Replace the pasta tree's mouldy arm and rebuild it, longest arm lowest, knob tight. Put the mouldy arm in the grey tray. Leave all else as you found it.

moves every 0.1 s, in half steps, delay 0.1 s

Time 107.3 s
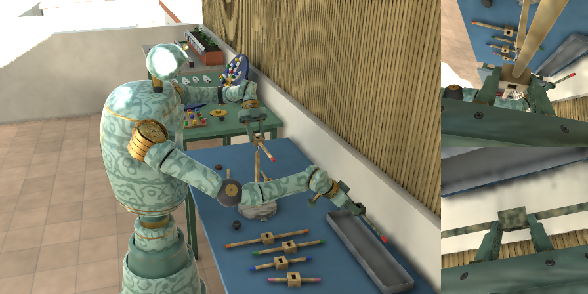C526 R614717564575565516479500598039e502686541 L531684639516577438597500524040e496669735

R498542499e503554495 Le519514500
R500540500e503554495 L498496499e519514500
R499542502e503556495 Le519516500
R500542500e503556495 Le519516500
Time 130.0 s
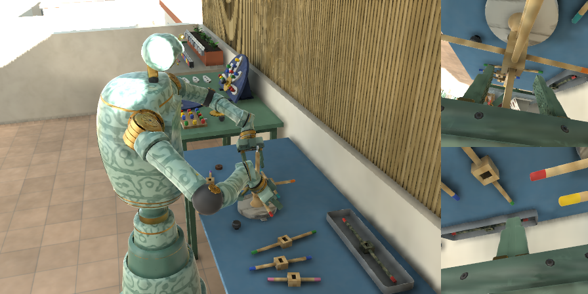C526 R552729587562577515477499597000e486673515 L530722648516576437597500525061e479673741

R484550465500486500540 L519512556
R478570451500480500540 L526522577
R476578443501476498523 L531528592
R478566451501480498500 L531536594
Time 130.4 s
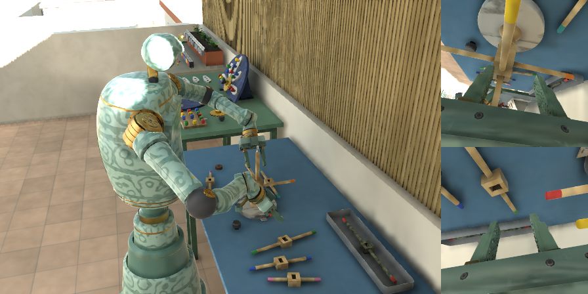C526 R549738581560577520468500595046e480674511 L533724658516576437597500525061e475671745

R483550463500486500500 L531544594
R491526480 L530552589
R498508492500498500500 L530558589
L527562582
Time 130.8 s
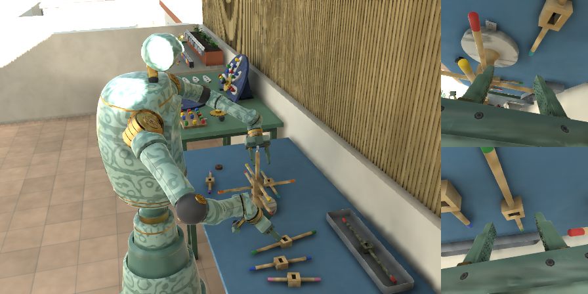C526 R546749573558577527458500591060e474675506 L541734678516576437597500525061e471671747

L523564573
R499498502 L519556556
L512542538
L507520519
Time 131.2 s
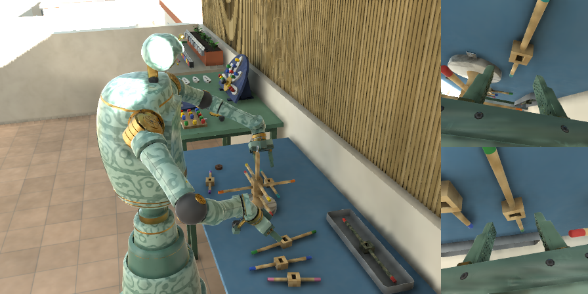C526 R546749573558577527458500591060e474675506 L546747694516576437597500525061e472677743

L501506506
hold
hold
R513516506 L500498500500502500500
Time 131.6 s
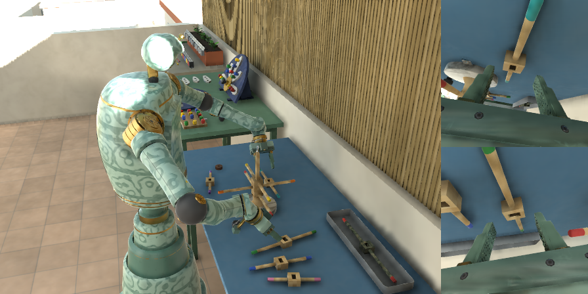C526 R546749573558577527458500591060e474675506 L547750697516576437597500525061e473678742

R526532511e522512525
R529540513 L500500500
R532538513
R528536512
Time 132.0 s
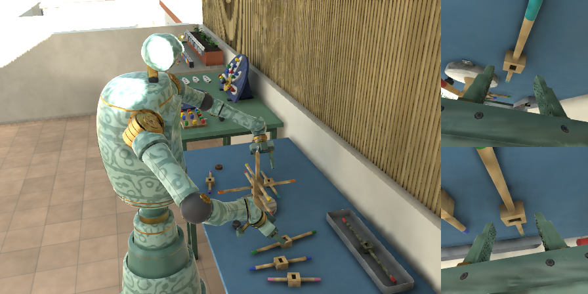C526 R550755575558577527458500591060e478678511 L548750697515576437597500524061e473678741

R523530509500498500500
R513518506
R504504500
hold
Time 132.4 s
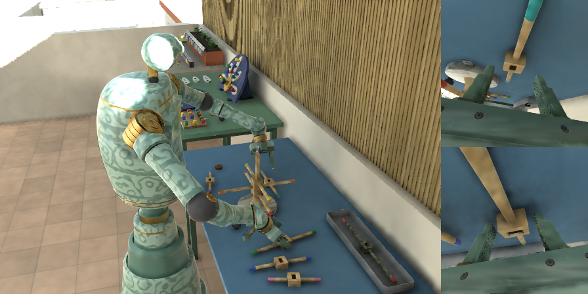C526 R555762577558577528457500590060e481681517 L548750697515576437597500524061e473678742

R498498499500500500487
hold
hold
hold
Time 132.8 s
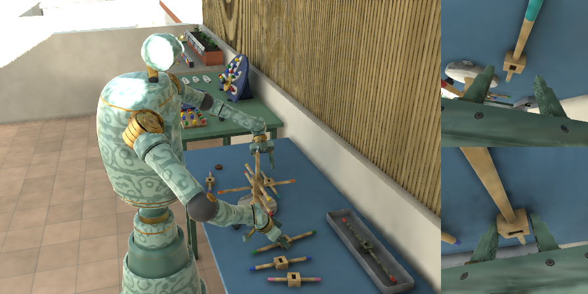C526 R555762577558577528457500590047e481681517 L547750697515576437597500524061e473678742

R500498500500500500460
R500498500500500500460
R500498500500500500490
R499498502500500500490
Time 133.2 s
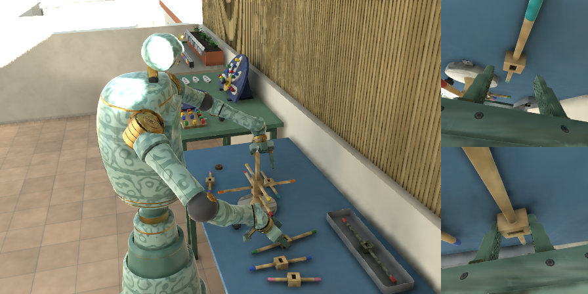C526 R555762577558577528457500590039e482681517 L548750697515576437597500524061e473678741

R499498502501500498490
hold
R498500499
R498500499
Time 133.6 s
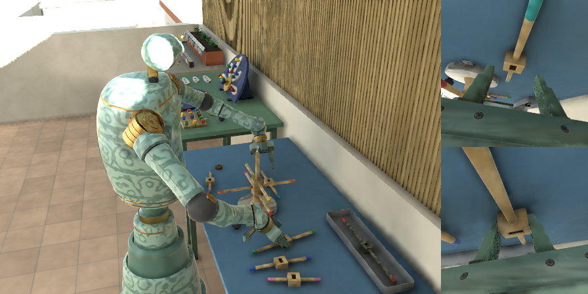C526 R555762577558576528457500590039e481681517 L547750697515576437597500524061e473678741

R498494499
R500468500
R498440503
R492416516497502501500
R486402534499504502500e514462485
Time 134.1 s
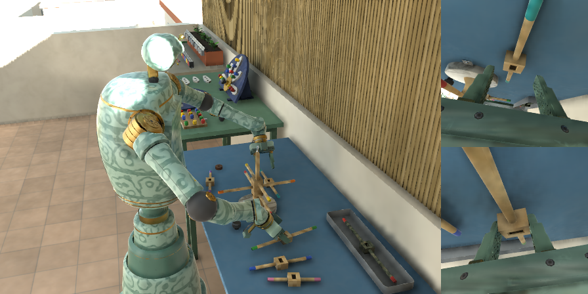C526 R555755577558576528457500590039e481678514 L548750697515576437597500524061e473678741

R484400549500506500500e519466495
R481406558500506500500
R478406562500506500500
R477408564500504500500
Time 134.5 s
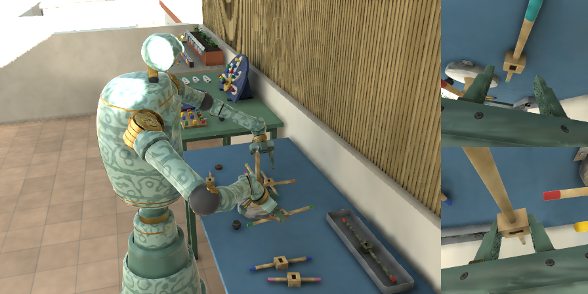C526 R552734587559577525461500592039e485671513 L548750697515576437597500524061e473678742

R477408564498506499500
R478408562498506499500e542474538
R478406562501506498500e545466544
R478410562500506500500e547464550
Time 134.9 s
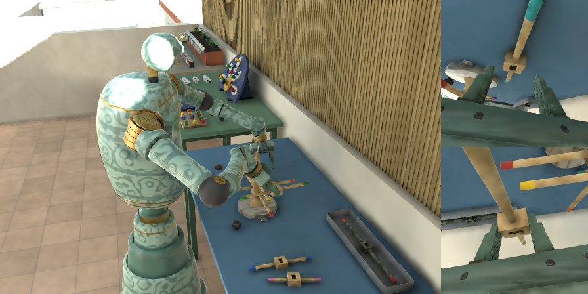C526 R547715600560577522465500594039e492667519 L547750697515576437597500524061e473678742

R478408562500506500500e548460560
R477408564500506500500e547452564
R476416570499506497500e546446575
R473428578499506497500
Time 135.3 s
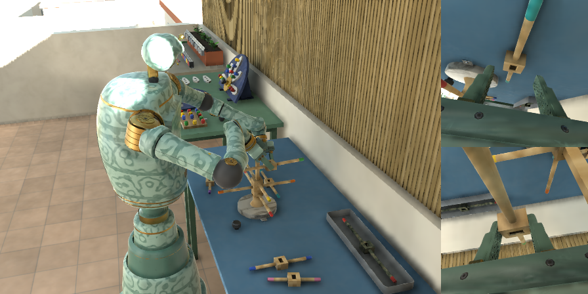C526 R542695614561577520469500595039e502658531 L548750697515576437597500524061e473678741

R467450588500506500500
R464472593500506500500
R471492578501506498500
R479502557
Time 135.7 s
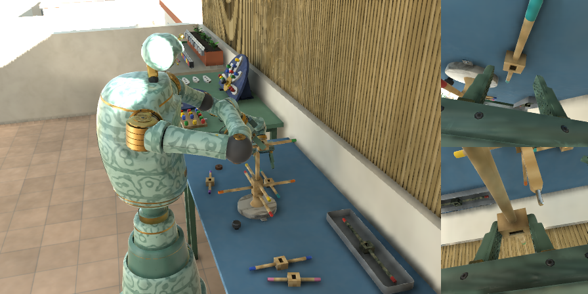C526 R535684632562577516474500597039e510648552 L547750697515576437597500524061e473678741

R488504528
hold
hold
hold
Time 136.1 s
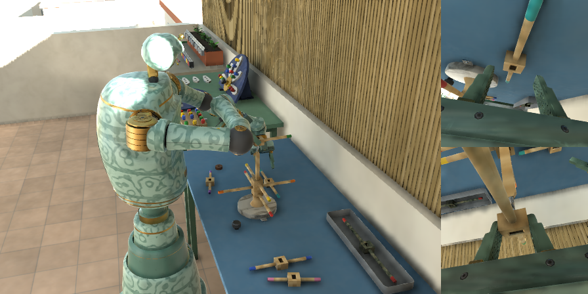C526 R532685640563576516476500597039e511647560 L548750697515576437597500524061e473678741

R499518502499500502500 L503514488
R501540503498500503500 L505532473
R501552503 L509542463
R500558500501500503500 L509542463
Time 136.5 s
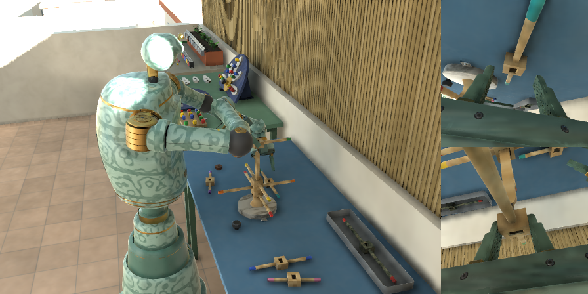C526 R532689640562577515475500597039e511650561 L548753694515576437597500524061e474681739

R498564499 L505536468
R498572499 L504530474502498501487
R502588501 L504520486
R499592502 L503506495500500500460
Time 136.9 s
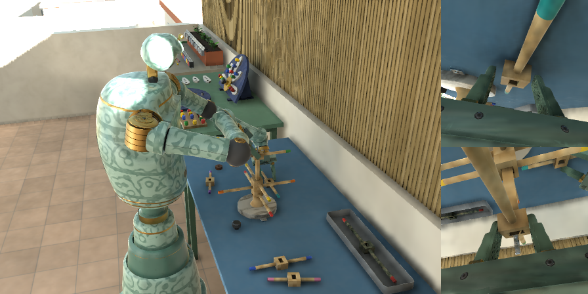C526 R532703640561578515476500597039e509659560 L550761687515577438597500524048e478686732

R499582502 L501500503501500498460
R499570502 L500498500501500498490
R497550501 L500498500500500500490
R497532501500500500521 L499498502499500502490
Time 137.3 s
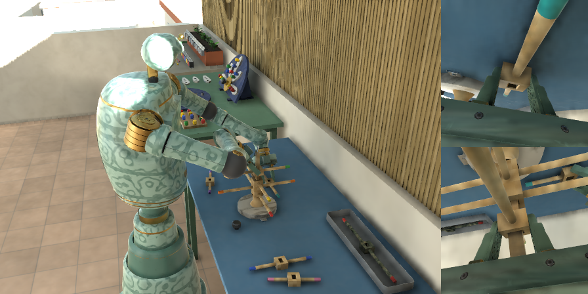C526 R533721640561578515476500597039e505670560 L550762686516577438597500524039e478686732

R499516502
hold
hold
L500494500
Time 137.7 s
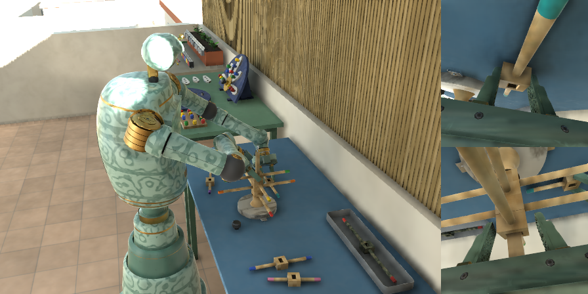C526 R532726641561578515476500597060e504672561 L550762686515577438597501524039e478686732

L500472500
R498498499 L498442499e492466535
L493414496e489452549
R497494498e504494500 L488398493498500499500e483446551
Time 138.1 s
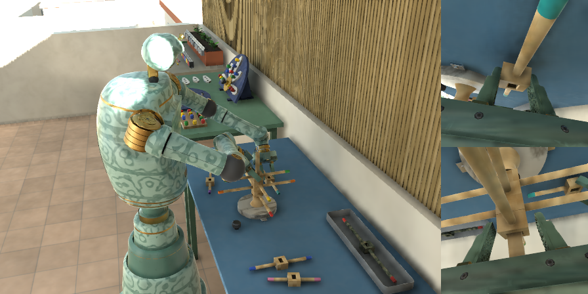C526 R532726640561578515476500597060e504672561 L550756686515577438597500525039e477683735

R482476496e505486496 L482392491
R466458491e505484491 L477392488
R461452479e506484483 L473392486
R467460466 L473392486
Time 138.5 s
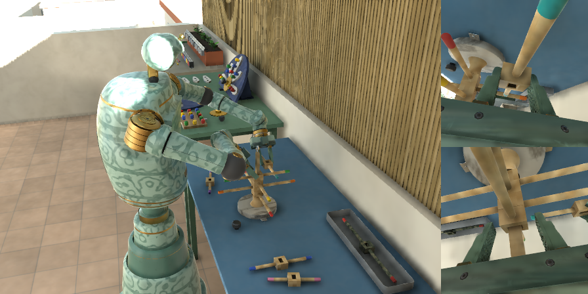C526 R529721639561578515475500597060e505670560 L546734685516577438597500525039e473671746

R485488441 L473394486
R502518421 L473396486500502500500
R511534406 L474394484
R514538401e472498401 L474392484
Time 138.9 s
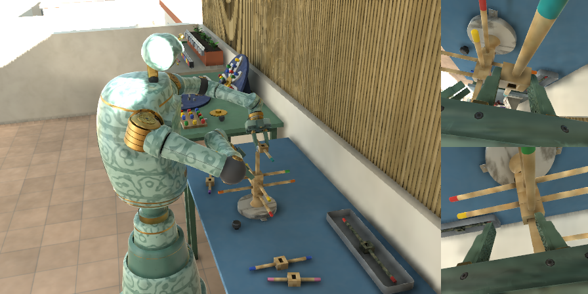C526 R525718628561578515476500597060e504669548 L540712682516577438597500525039e469660752

R514538401e468492403 L475396475
R514538401e460490405 L474398463
R514538401e454490411 L476416443
R514538401501502498500e451486416 L482434423
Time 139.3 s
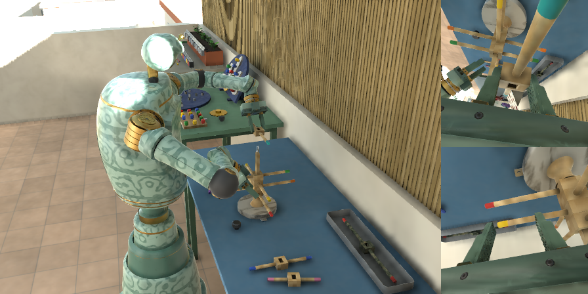C526 R528726606561578515475500597060e497668527 L534689677516577438597500524039e468652755

R514538401e448484424 L488460406
R516536402e447482430 L493484397
R516538402e447482437 L497506395
R514540401e447482444 L499518398
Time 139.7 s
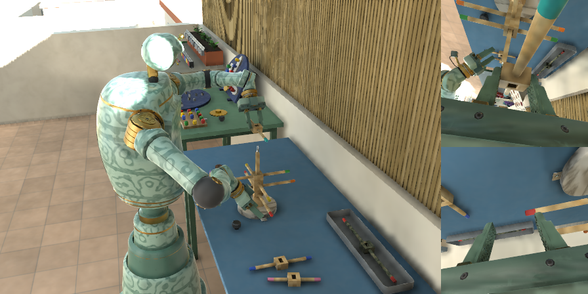C526 R531735585562577515476500597060e485665510 L531680658515577438597500524039e479653748

R513536402e449482452 L500518420
R513536402e452484459 L499514445
R515538403e457488467 L499508471
R514536405e462492474
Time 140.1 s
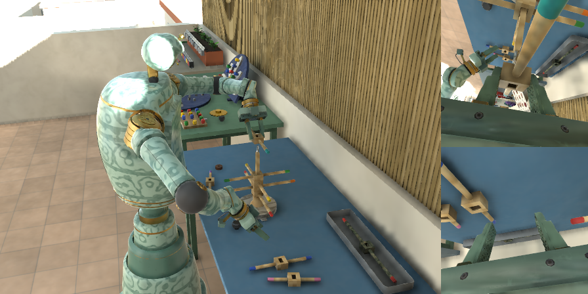C526 R535743563562577515476501597060e474661500 L531684640515577438597500524039e491657738

R511528425503500499500e472492480
R506520448
R504510474
R501502491
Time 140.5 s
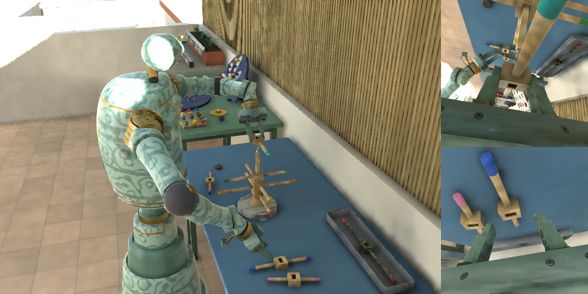C526 R537750546562576516475500597060e468660496 L531684639515577438597500524039e492658737

R500498500
hold
hold
hold
R511514505 L499522502
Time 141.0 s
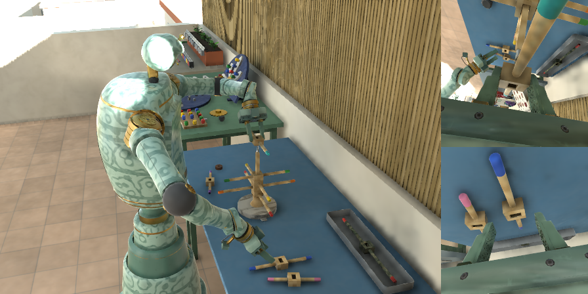C526 R537750545562576516475500597060e468660495 L531684639515577438597500524039e492658737

R526530507 L499544502
R534540509 L501558503
R534540509 L500564500
R530534509 L497574501
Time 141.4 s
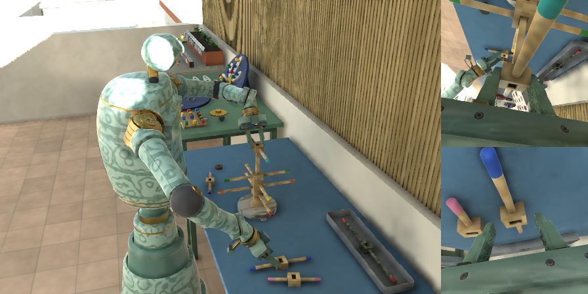C526 R543757547562577516475500597060e472664499 L531694639515577438597500524039e490662737

R522528506498500499487 L497582501
R514516504 L499584502
R504504500500502500460 L499578502
R500498500500500500460 L497560501
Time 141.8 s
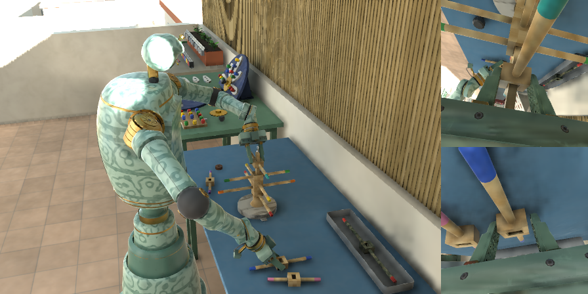C526 R548762548563576516475500597039e476669504 L531712639515577437597500524039e486671736

R498498499500500500490 L497538501500500500521
R500498500500500500490 L497516501
R500500500500500500490 L499504502
hold
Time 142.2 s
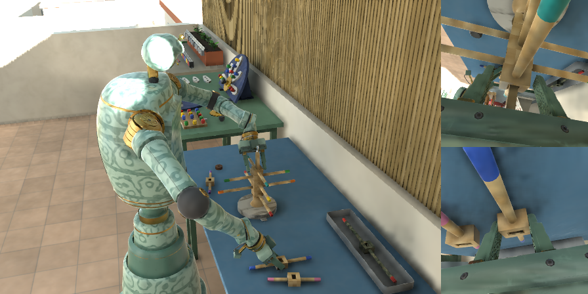C526 R548762548562577516476500597039e476669504 L531719639515576437597500524060e484675735

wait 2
R497494501
R497470501
R499442506e502458485 L499496502
R495422523e507448485 L495478516
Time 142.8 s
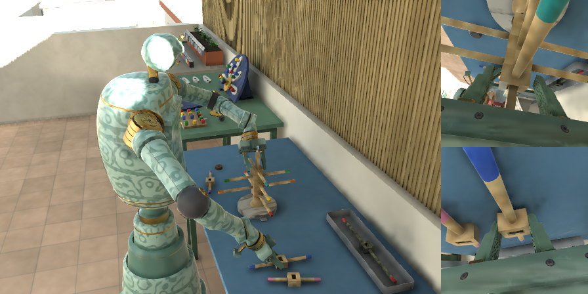C526 R547759548563576516476500597039e476667503 L531719639515577437597500524060e484675736

R493416542e509452489 L489460533
R489418564 L480452548
R486426576 L466456555500502500500
R486428583 L448480557500506500500
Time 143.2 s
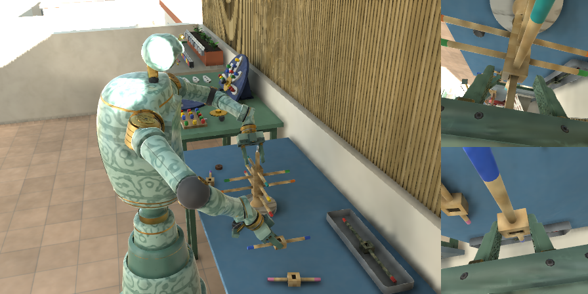C526 R546742556563576516476500597039e478657501 L529712646515577438597500524060e481670741

R486430583e536480525 L430508556500508500500
R486430583 L422526558500508500500
R486432580 L420534561500510500500
R485432582 L424540563500512500500
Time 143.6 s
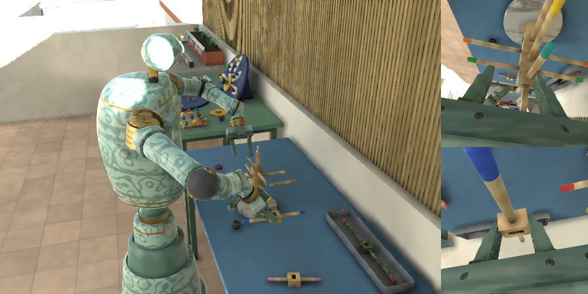C526 R543727574563576516476500597039e485653505 L516712658513577437598500520060e467663752

R486430583e551472550 L428544564501510503500
R487432582 L435548563501510503500
R489432580 L439552566500510500500
R489430580 L442554568500510500500
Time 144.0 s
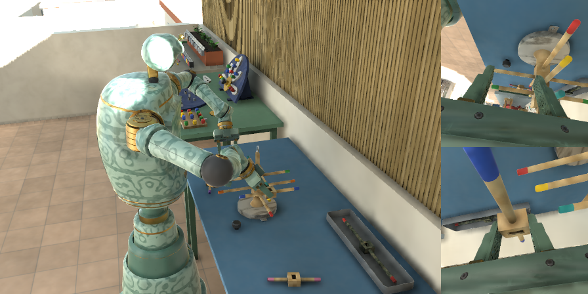C526 R540712592562577516476500597039e495648515 L500722672508577436599500512060e453653759

R486432580498500499500 L445558567500510500500
R487432582e540452576 L452562567500510500500
R487430582e533444579 L455564569500510500500
R487432582e526444577 L456564567500510500500
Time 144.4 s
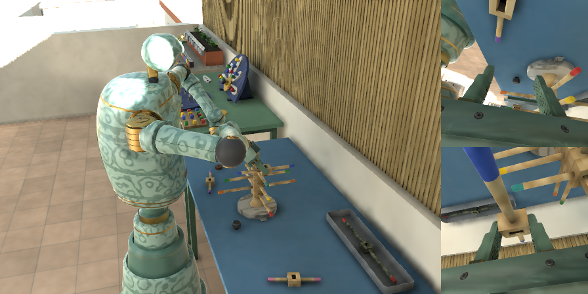C526 R537697610562577515476500597039e505639531 L489735687504576435600500506060e446647761

R486436583 L457562563501510498500
R485450589 L464548551501508498500
R484468591 L475532536502506501500
R486492576501498498500 L488516519502504501500
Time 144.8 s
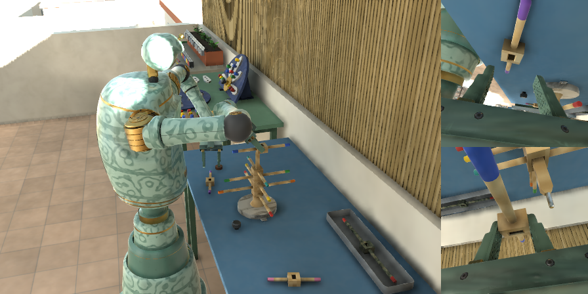C526 R534684628562577515476500597039e509628550 L481748700500576435600500500060e445648761

R490506555
R495508527
hold
R498500499
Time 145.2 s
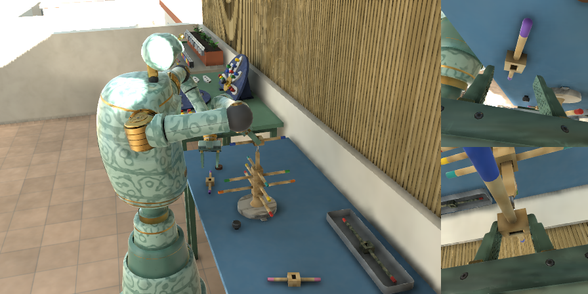C526 R532684641562577516476500597039e510628562 L479750702499577436600500498060e445649761

hold
hold
hold
R500518500 L499516486
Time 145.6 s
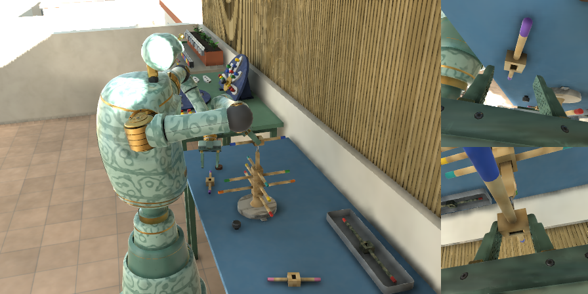C526 R532684641562577516475500597039e510628562 L479750702499577436600500498060e445648761

R502538501499500502500 L500534469500498500500
R500552500 L500542462500496500500
R500556500 L500542465
R498560499 L501538468500498500500
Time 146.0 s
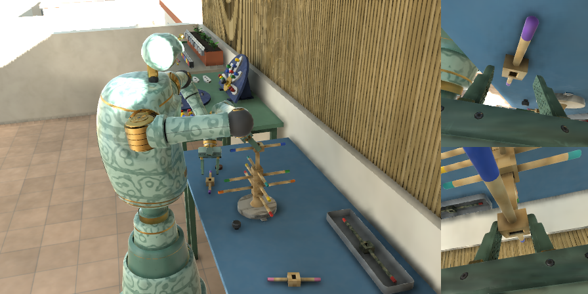C526 R532693641562577515475500597039e511633563 L480757696500577436600500500060e446655760

R501562498 L501532472500498500487
R503568502 L502520485
R502558501 L500506496501498498460
R502546501 L500500500501500498460
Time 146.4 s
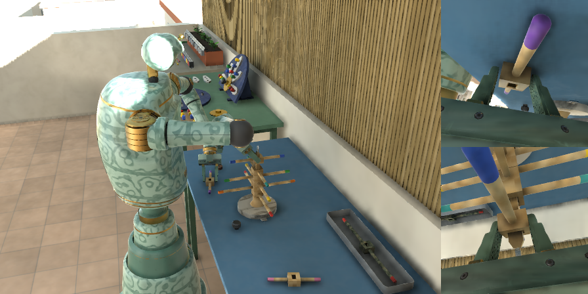C526 R532707640562577515476500597039e511642564 L480763691500577436600500501039e448662758

R501532503500500500521 L499500502500500500490
R501514503 L500500500500500500490
L500500500500500500490
R498500499
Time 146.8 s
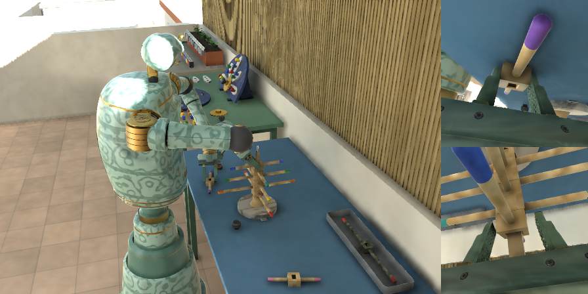C526 R532713641562577515475500597060e511648565 L480763691501577436600500501039e448662758

hold
hold
R500498500 L500494500
L500472500
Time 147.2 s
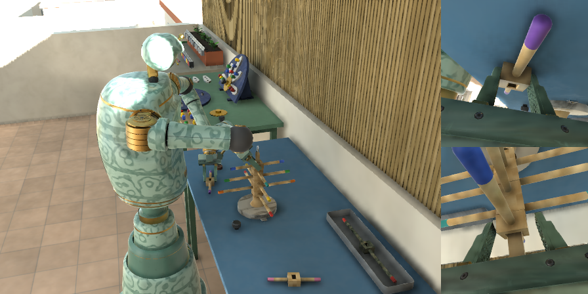C526 R532713641562577515475500597060e511648565 L480762691501577436600500501039e448662758

R497494498 L502444497
R483478494 L512422488500498500500
R469458490 L522408476
R463454480 L534408464500496500500
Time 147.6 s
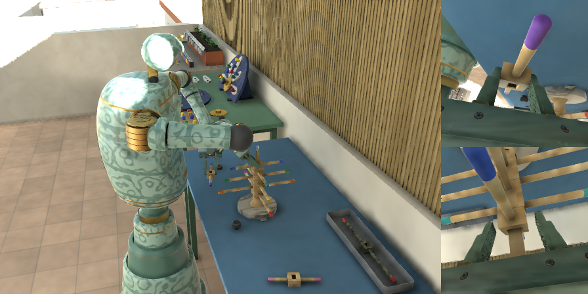C526 R530709640562577515475500597060e511646564 L481749690502577436600500502039e447654760

R466462467500502500500 L543412456500494500500
R487490445500504500500 L546416451497492501500
R505518423500506500500 L546416451497492501500
R516534409500508500500e492514418 L548416452500494500500
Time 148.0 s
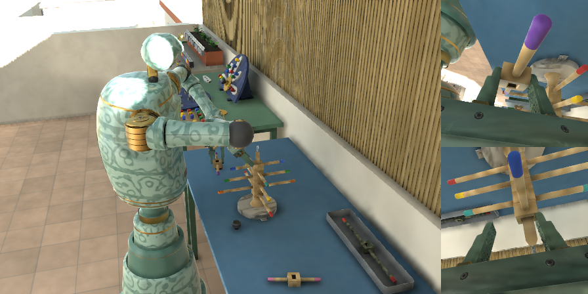C526 R525704631562577515477500597060e511641559 L490730681504577436600500507039e447648761

R518540406500508500500e486516412 L546416451500494500500
R519542404500506500500e478520409 L546414451498492499500
R519542404500506500500e471520409 L546416451498492499500e537510493
R517542403499508502500e465520412 L546416451499492502500
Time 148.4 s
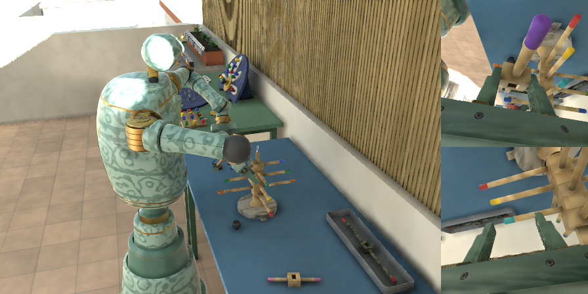C526 R529713610563577512482500598060e508645540 L500712671508577436599500511039e451649760

R519542404499508502500e461514415 L548416452499492502500
R518542406500506500500e457512422 L546418451498494499500
R518542406500506500500e453512427 L548420452498494499500
R519542404500508500500e452508433 L555428445498492499500
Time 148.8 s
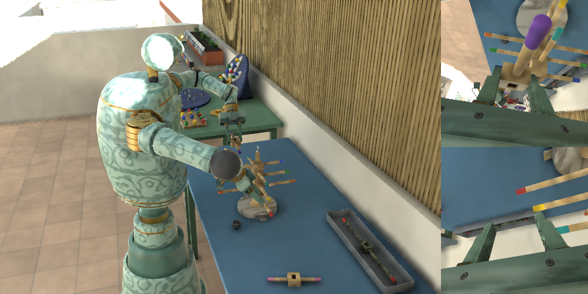C526 R533723589563577509487500599060e499648522 L510694660510577437599500516039e463652757

R519542404500508500500 L562444437498492499500
R518542406500506500500e442520438 L568464431500492500500
R518542406500506500500 L566484430500492500500
R520542402501508498500 L554498442498494499500
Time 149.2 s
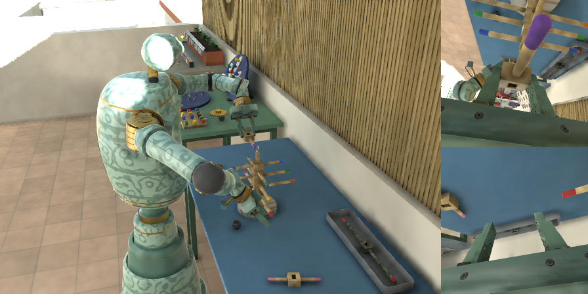C526 R538732569563577505492500600060e488651508 L524684646513577438598500521039e482655746

R519540404501508498500 L538504460498496499500
R516542404500506500500e452514468 L519506481
R518540406500506500500
R519540404498508499500
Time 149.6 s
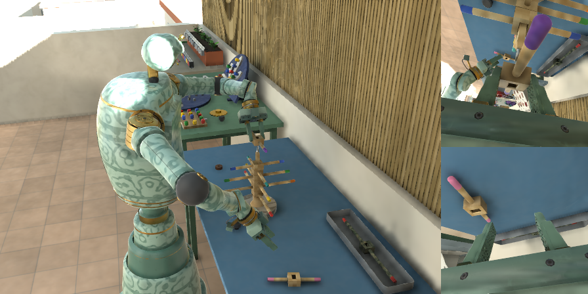C526 R542741547564577502497500600060e477654499 L531684639515577438597500524039e492657737

R519540408498508499500 L499500502
R514532427500506500500
R510520450
R505510473
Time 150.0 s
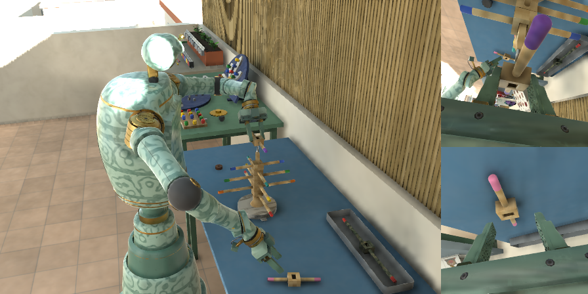C526 R546749529564577499501500600060e471656496 L531684639515577437597500524039e491657737

hold
hold
hold
hold
R513514501e517504510 L499520502
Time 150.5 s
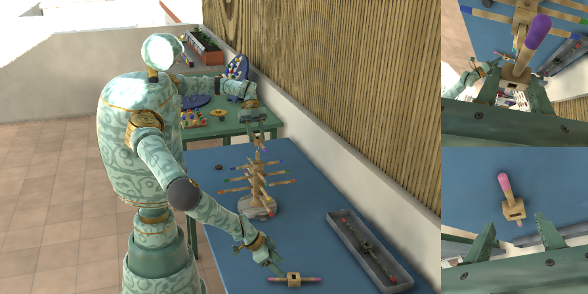C526 R546750527564577499501500600060e471657496 L531684639515577437597500524039e491657737

R526530500e529518522 L500542504
R535538500e530526528 L501554503
R532538501e529528529 L499558502
R531536500e524530529 L497562501
